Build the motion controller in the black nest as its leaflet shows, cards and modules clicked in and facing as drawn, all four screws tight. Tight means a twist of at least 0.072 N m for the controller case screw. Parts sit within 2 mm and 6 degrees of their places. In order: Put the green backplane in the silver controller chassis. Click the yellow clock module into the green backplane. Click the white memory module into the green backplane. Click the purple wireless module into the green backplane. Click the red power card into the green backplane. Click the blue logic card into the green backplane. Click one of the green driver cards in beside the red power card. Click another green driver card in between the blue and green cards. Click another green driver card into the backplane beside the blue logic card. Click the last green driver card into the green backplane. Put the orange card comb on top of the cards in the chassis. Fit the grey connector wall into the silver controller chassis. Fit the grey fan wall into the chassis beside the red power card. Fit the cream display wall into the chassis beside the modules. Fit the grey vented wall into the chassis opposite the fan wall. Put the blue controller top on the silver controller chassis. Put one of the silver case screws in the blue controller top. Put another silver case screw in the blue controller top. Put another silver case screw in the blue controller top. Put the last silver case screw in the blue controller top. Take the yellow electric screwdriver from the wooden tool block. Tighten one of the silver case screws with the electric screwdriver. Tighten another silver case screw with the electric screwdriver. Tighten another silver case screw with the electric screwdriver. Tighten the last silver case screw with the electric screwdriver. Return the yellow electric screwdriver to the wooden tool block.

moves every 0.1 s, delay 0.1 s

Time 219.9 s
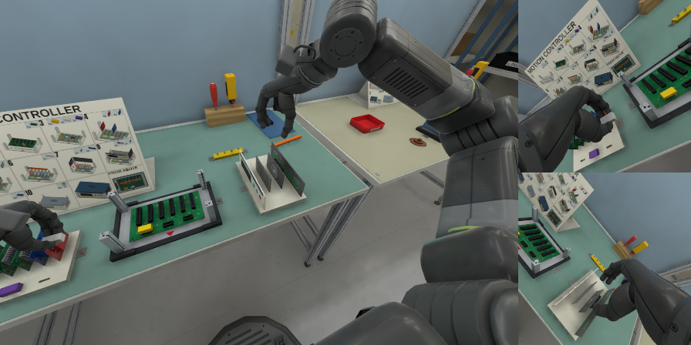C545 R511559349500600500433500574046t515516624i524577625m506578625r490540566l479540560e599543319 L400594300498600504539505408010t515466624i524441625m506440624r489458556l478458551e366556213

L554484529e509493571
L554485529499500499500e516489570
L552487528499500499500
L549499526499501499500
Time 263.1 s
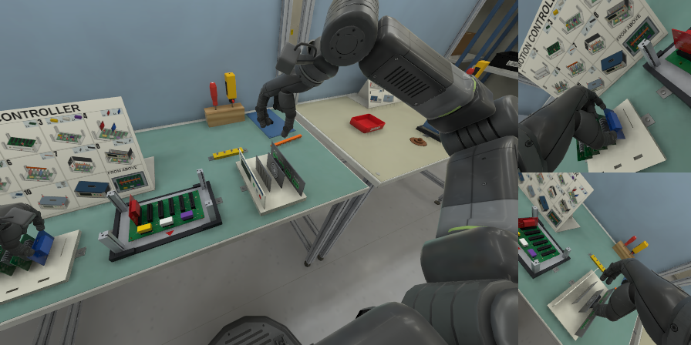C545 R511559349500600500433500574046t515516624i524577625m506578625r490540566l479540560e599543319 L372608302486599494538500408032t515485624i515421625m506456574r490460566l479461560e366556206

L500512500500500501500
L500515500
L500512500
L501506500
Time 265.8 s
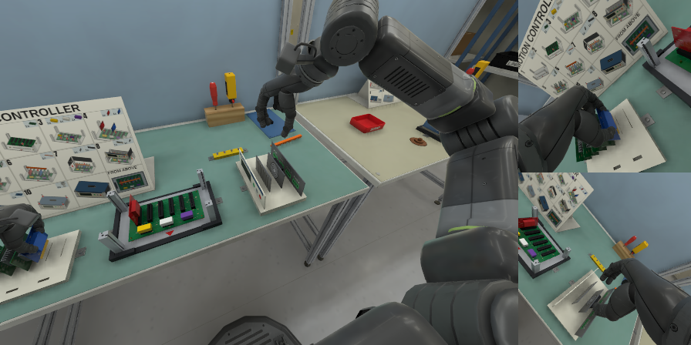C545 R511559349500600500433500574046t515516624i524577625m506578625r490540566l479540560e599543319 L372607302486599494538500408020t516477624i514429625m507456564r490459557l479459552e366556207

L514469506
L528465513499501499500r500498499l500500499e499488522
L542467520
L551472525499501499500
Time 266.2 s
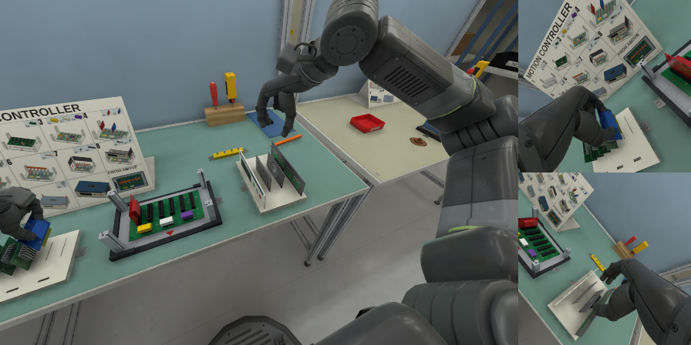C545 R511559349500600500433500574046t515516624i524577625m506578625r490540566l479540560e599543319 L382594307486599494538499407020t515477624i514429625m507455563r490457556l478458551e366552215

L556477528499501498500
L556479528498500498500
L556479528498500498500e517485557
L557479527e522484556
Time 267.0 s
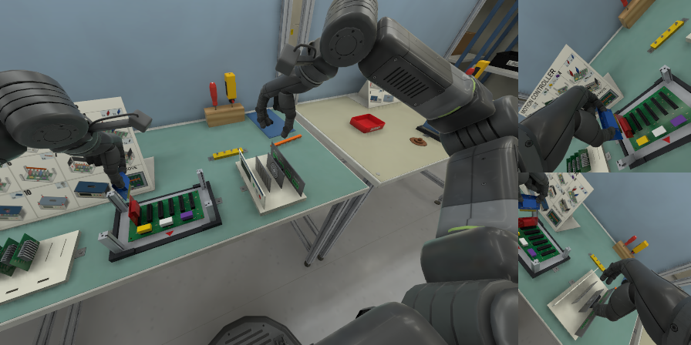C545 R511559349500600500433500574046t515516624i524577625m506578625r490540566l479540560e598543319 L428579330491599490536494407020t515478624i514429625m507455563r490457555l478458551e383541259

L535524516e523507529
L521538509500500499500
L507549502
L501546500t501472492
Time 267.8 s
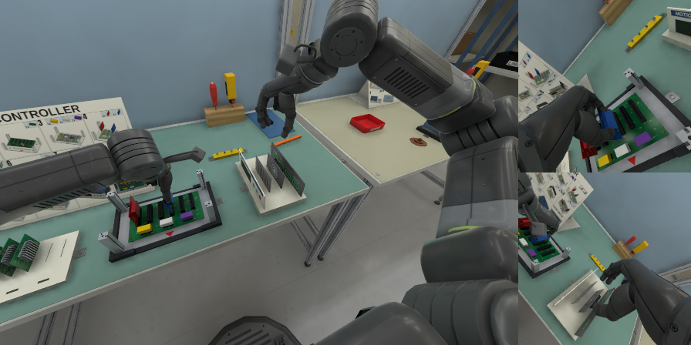C545 R511559349500600500433500574046t515516624i524577625m506578625r490540566l479540560e599543319 L439606335493599489536493407020t514478624i514429625m507455563r490457555l478458551e389554268

hold
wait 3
L498498498
hold
hold
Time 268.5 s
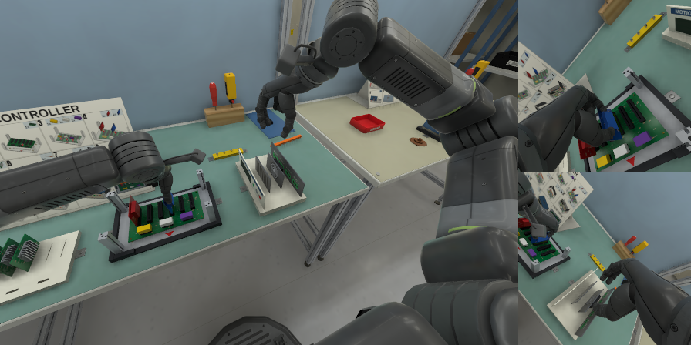C545 R511559349500600500433500574046t515516624i524577625m506578625r490540566l479540560e598543319 L439606335493599490536493407020t514478624i514429625m507455563r490457555l478458551e388554267

hold
L500499499499500503500
L500499499499500506500
L501498500498500507500
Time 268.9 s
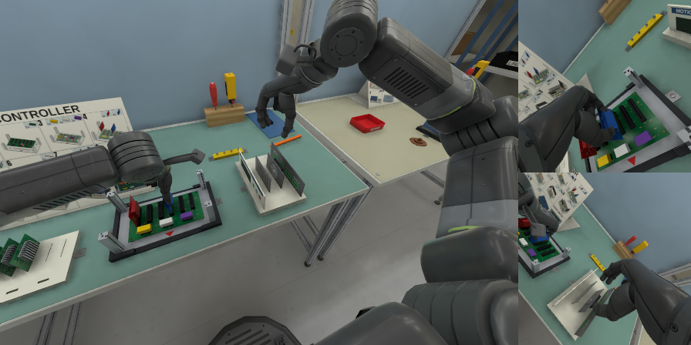C545 R511559349500600500433500574046t515516624i524577625m506578625r490540566l479540560e599543319 L439606335490599489536493407020t514478624i514429625m507455563r490457555l478458551e390554269

L501498500498499508500
L502499499498499507500
L501499499498499506500
L500499499499500504500
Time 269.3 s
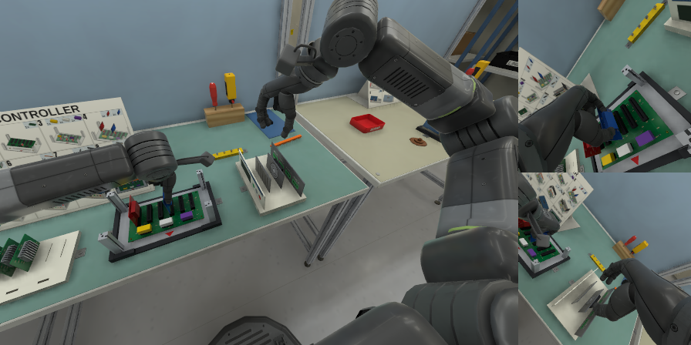C545 R511559349500600500433500574046t515516624i524577625m506578625r490540566l479540560e598543319 L439606335480597486538494408020t514478624i514429625m507455563r490457555l478458551e394552272

L500500499
L499502499
L499503500e500498500
hold
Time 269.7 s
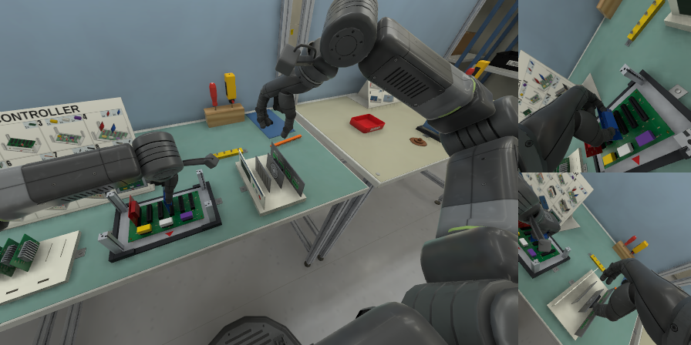C545 R511559349500600500433500574046t515516624i524577625m506578625r490540566l479540560e598543319 L439606336477596485538495408020t514478624i514429625m507455563r490457555l478458551e394552273

L499501501
L499502500502500500500
L499503498504500501500
L500503496504500502500
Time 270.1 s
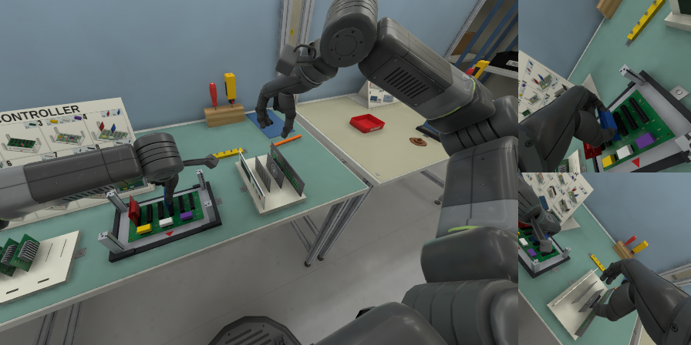C545 R511559349500600500433500574046t515516624i524577625m506578625r490540566l479540560e598543319 L439607336477597487538497407021t514478624i514430625m507455563r490457555l478458551e394552273

L500503495504500502500
hold
hold
hold
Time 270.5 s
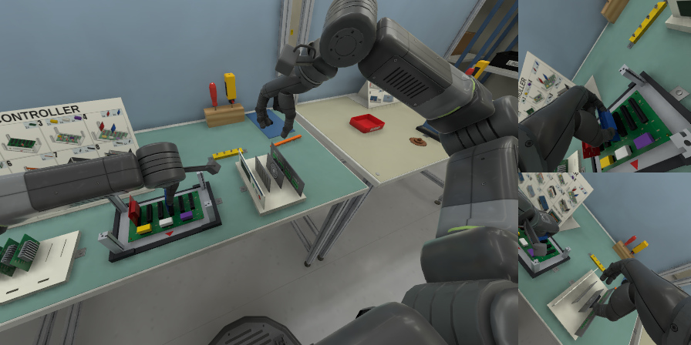C545 R511559349500600500433500574046t515516624i524577625m506578625r490540566l479540560e598543319 L439607336475596492538502407020t514478624i514429625m507455563r490457555l478458551e394552273

L498498498
L498494498
L498494499497500498500
L499494500494500497500
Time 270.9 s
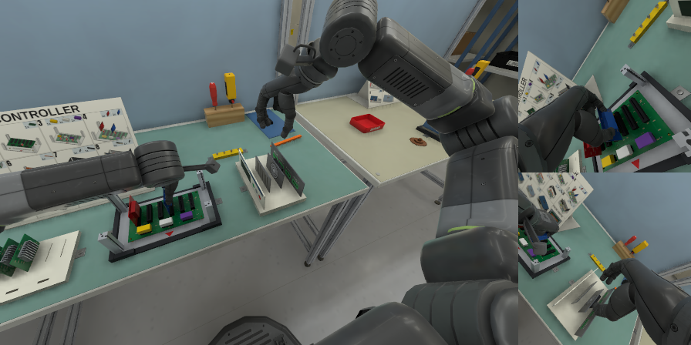C545 R511559349500600500433500574046t515516624i524577625m506578625r490540566l479540560e598543319 L439606335476597490538500407021t514478624i514430625m507455563r490457555l478458551e394551272

L500496500495500498500
hold
hold
hold
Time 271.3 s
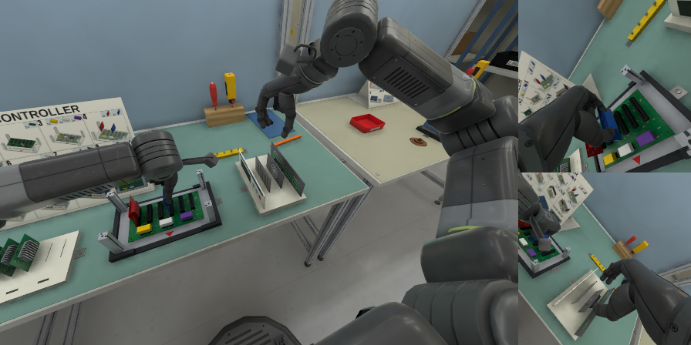C545 R511559349500600500433500574046t515516624i524577625m506578625r490540566l479540560e598543319 L439605336477596486538495407021t514478624i514430625m507455563r490457555l478458551e394551273

L499500498500499498500
L499501499500498497500t503471490
L499501499
L499501499501499499500
L499501499
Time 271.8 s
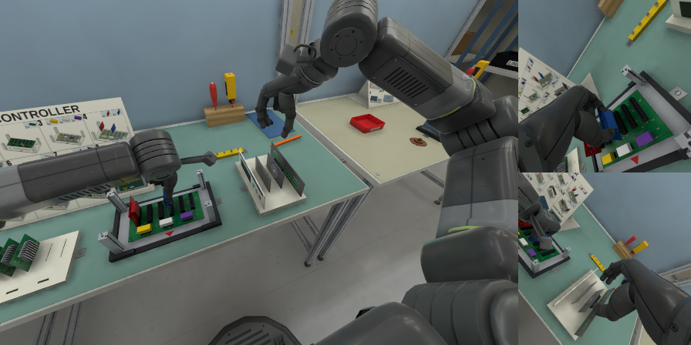C545 R511559349500600500433500574046t515516624i524577625m506578625r490540566l479540560e598543319 L439606336480597485539494408020t514478624i514429625m507455563r490457555l478458551e394552272

L499502500
L499502501
L499501501
L499500499502500501500
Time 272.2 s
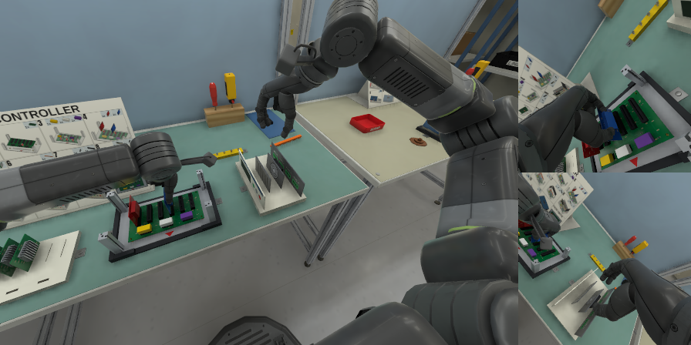C545 R511559349500600500433500574046t515516624i524577625m506578625r490540566l479540560e598543319 L439607336481597486539494408020t514478624i514429625m507455563r490457555l478458551e394553273

L500501497504500501500
L500501496504500502500
L500501496504500502500
L500500497503500501500
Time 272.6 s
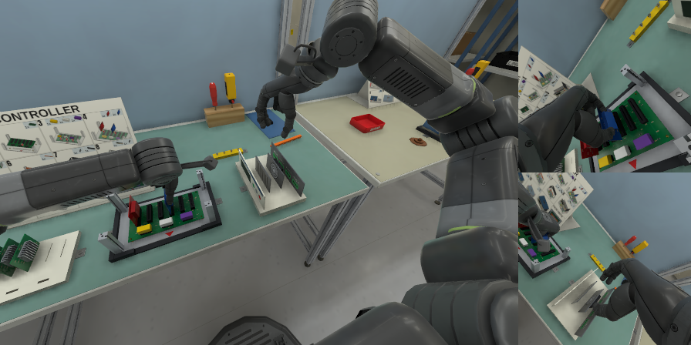C545 R511559349500600500433500574046t515516624i524577625m506578625r490540566l479540560e598543319 L439608336479597490539499408020t514478624i514429625m507455563r490457555l478458551e393553272

hold
hold
L499502499
L499504499
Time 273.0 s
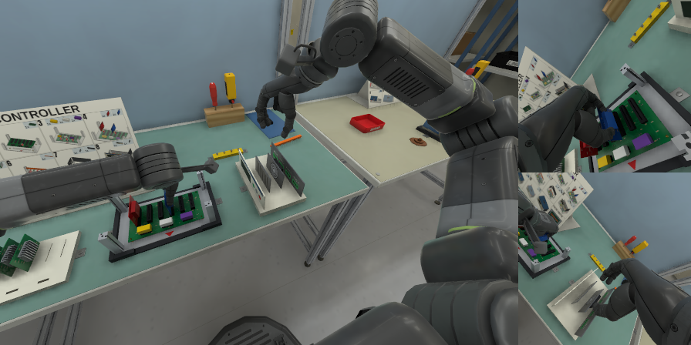C545 R511559349500600500433500574046t515516624i524577625m506578625r490540566l479540560e598543319 L439608335478597492539501408020t514478624i514429625m507455563r490457555l478458551e393554272

L499506498
L499508498
L498510498t504472492i505527491
L497510498
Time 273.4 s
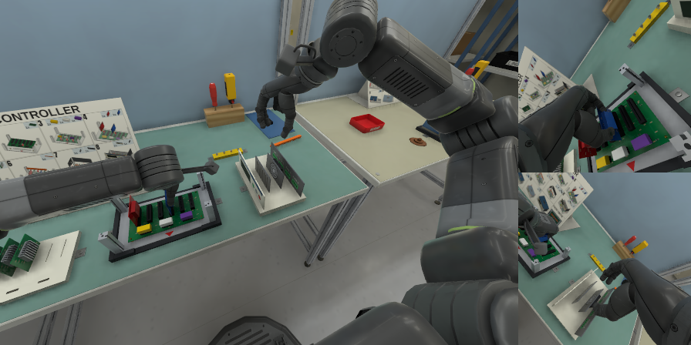C545 R511559349500600500433500574046t515516624i524577625m506578625r490540566l479540560e598543319 L439609336478597492539502408020t514478624i514429625m507455563r490457555l478458551e393554272

L498510498
L498510498
L499507498
L499504498
L499502499e500497500
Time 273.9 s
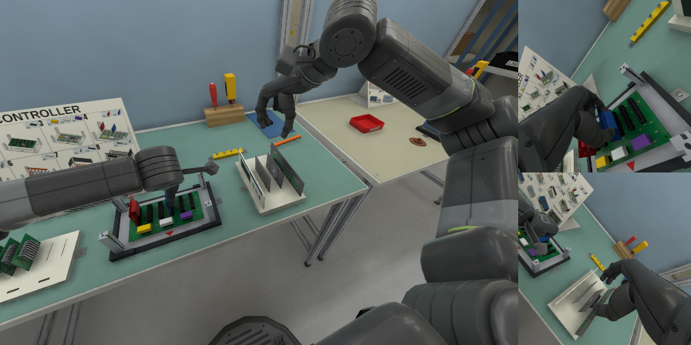C545 R511559349500600500433500574046t515516624i524577625m506578625r490540566l479540560e598543319 L439609336478597493540502408020t514478624i516430625m507455563r490457555l478458551e393554273

L500500498
L500500498
hold
hold
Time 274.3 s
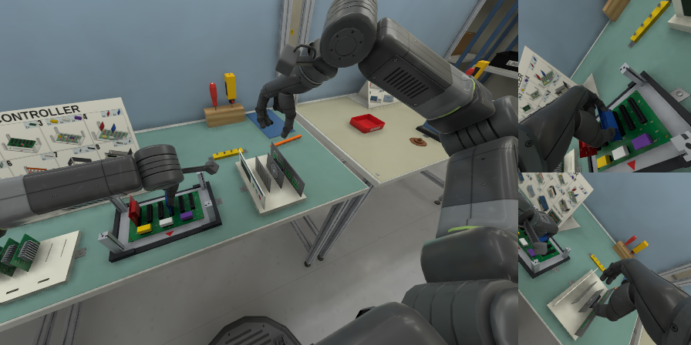C545 R511559349500600500433500574046t515516624i524577625m506578625r490540566l479540560e598543319 L439608336478597492540501408022t515479624i515429625m507455563r490457555l478458551e393553272

Lt502478494i502520494
Lt500492499i500507499
Lt500501500i500499500
Lt500501500
Lt500502500i501499500
Lt500502500i500498500
Lt500505500i500495500m500500502r500501501l500501501
Lt500504500i499495500m500501505r500501502
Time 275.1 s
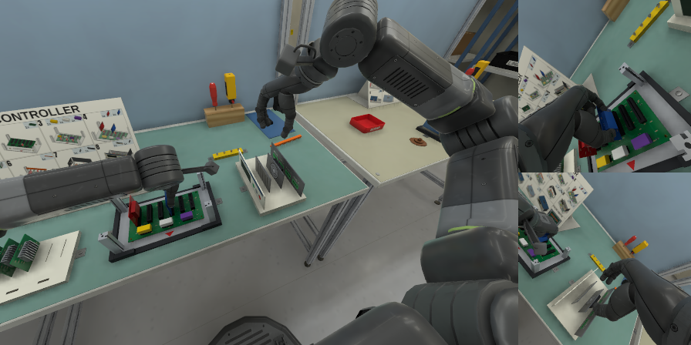C545 R511559349500600500433500574046t515516624i524577625m506578625r490540566l479540560e598543319 L439609335478597492539501408026t515482624i516426625m507455563r490457556l478459551e393553272

Lt500502500i499497500m500502507r500502506l501502505
Lm500501507r500501504l501501504
L499498499m500500505r500501506
L499491499m500499503r500501505l500500502
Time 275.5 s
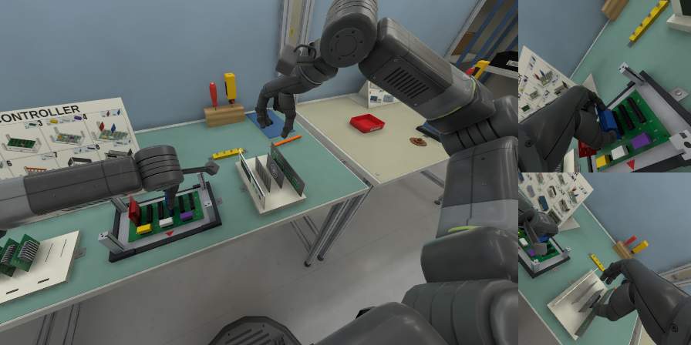C545 R511559349500600500433500574046t515516624i524577625m506578625r490540566l479540560e598543319 L439609335478597492539501408030t515485624i515422625m507457571r490459561l478461555e393553272

L499481499m500500502
L498471498l500500502
L495466496t500501500i500499500r500500501
L486468492l500500502
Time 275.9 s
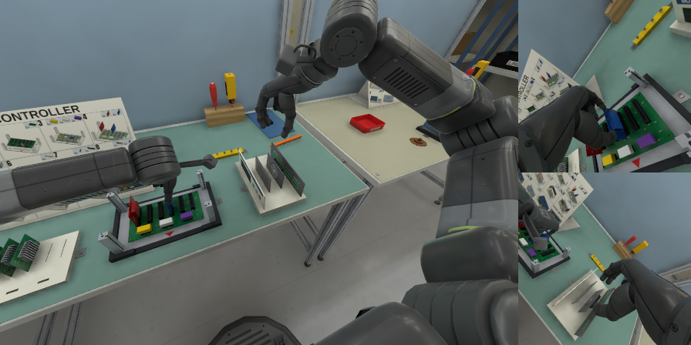C545 R511559349500600500433500574046t515516624i524577625m506578625r490540566l479540560e598543319 L438601335478597492539501408030t515485624i515422625m507457574r490460565l478461557e392549271

L476475487500500499500e481485479
L462486480i500499500l501500501
L451496475501501498500l501500501
L445505472
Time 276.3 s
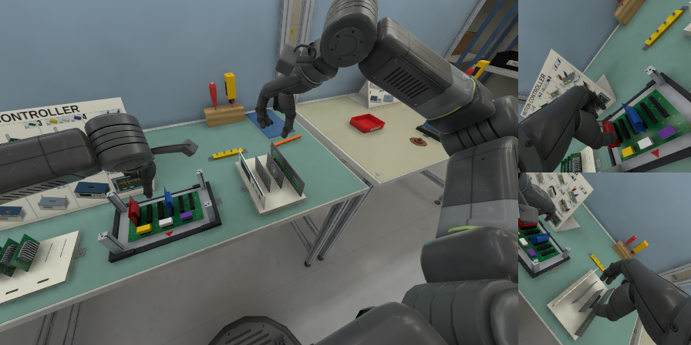C545 R511559349500600500433500574046t515516624i524577625m506578625r490540566l479540560e598543319 L427592329479597492539501408031t515485624i515421625m507457574r490460566l479461559e381546258

L444508472500500498500
L444510472500500498500e473509444
L445510472e477507441
L445510471500500499500e482509441
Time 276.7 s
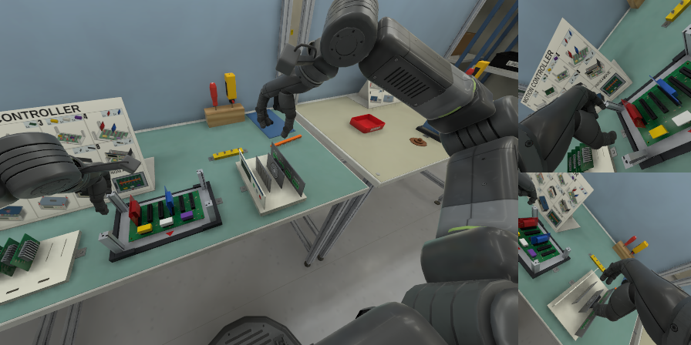C545 R511559349500600500433500574046t515516624i524577625m506578625r490540566l479540560e599543319 L404596318482598493539500408031t515485624i515421625m507457574r490460566l479461559e370550235

L445510471501500498500e488508442
L444511471
L446510473501500499500
L451512475500501499500
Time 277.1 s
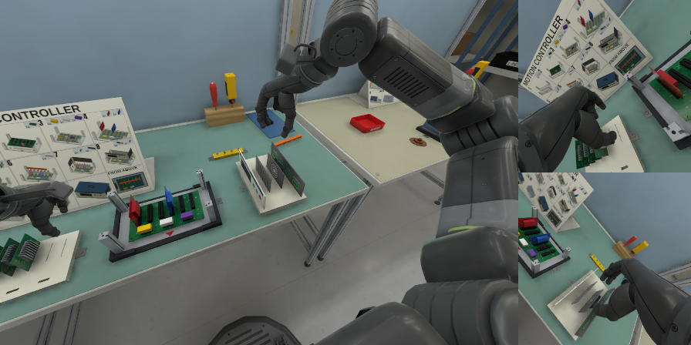C545 R511559349500600500433500574046t515516624i524577625m506578625r490540566l479540560e599543319 L381601307484599494539500408031t515485624i515421625m507457574r490460566l479461559e366553212

L458512479500501499500
L472513486500500499500
L485512492
L495507497
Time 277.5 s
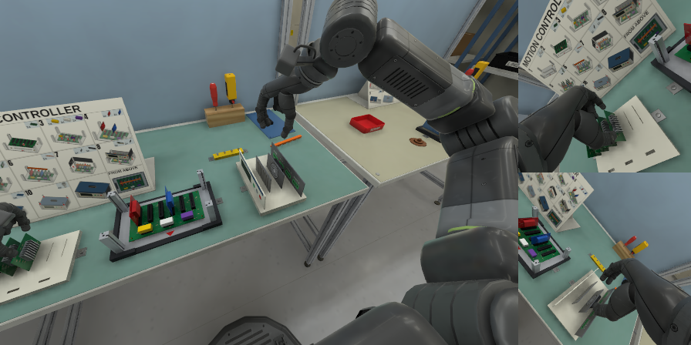C544 R511559349500600500433500574046t515516624i524577625m506578625r490540566l479540560e599543319 L366606300486599494538500407031t515485624i515421625m507457574r490460566l479461559e367555202

hold
L501499500
hold
hold
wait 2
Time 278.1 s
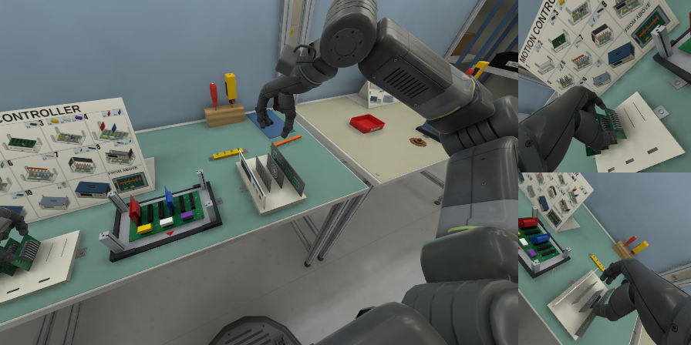C545 R511559349500600500433500574046t515516624i524577625m506578625r490540566l479540560e599543319 L365608299486599494538500408031t515485624i515421625m507457574r490460566l479461559e366555202

L502499501
hold
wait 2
L501504499
L501509499
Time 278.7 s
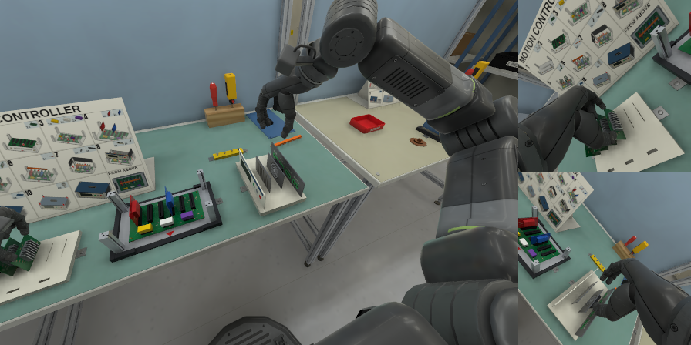C545 R511559349500600500433500574046t515516624i524577625m506578625r490540566l479540560e599543319 L365608300486599494538500408031t515485624i515421625m507457574r490460566l479461559e366555202

L501511499
L501510500
L501508500
L501507500
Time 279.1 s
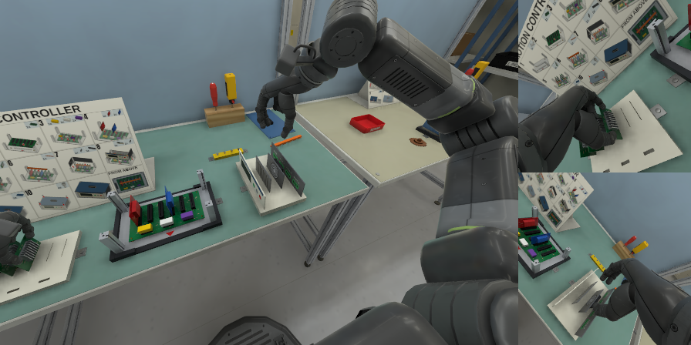C545 R511559349500600500433500574046t515516624i524577625m506578625r490540566l479540560e599543319 L365612300486599494538500408031t514485624i515421625m507457574r490460566l479461559e366556202

L500504500
hold
hold
Lt500497500i500503500
